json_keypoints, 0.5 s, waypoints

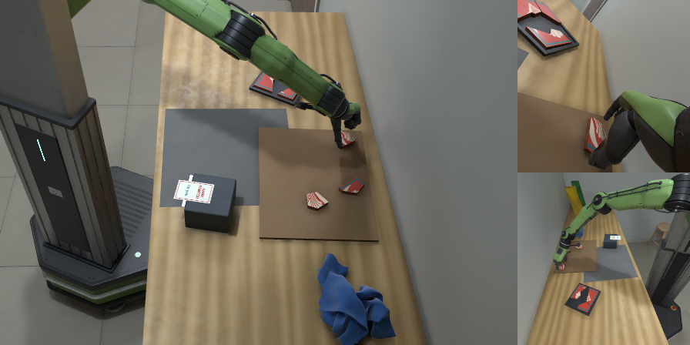R 203 -758 42, -5 -27 -96, 99 -11 -2, 43, tips 15 7 125, 15 86 125, 6 44 74, -10 40 66. Base. Camera -972 -904 1231, 61 20 -77, 38 -92 6
{"arm": {"points": [209.2, -725.5, 157.0, 171.7, -754.5, 42.3, 234.4, -761.7, 41.0], "thumb": [14.9, 6.7, 124.6], "index": [14.7, 86.3, 125.5], "middle": [6.4, 43.6, 73.8], "ring": [-10.0, 40.1, 65.9]}, "base": [0.0, 0.0, 0.000]}

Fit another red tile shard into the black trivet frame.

{"arm": {"points": [209.4, -716.8, 137.0, 172.3, -753.4, 24.4, 234.7, -761.2, 23.9], "thumb": [14.8, 6.9, 124.6], "index": [14.7, 86.0, 125.5], "middle": [6.4, 43.6, 73.4], "ring": [-10.0, 40.3, 65.4]}}
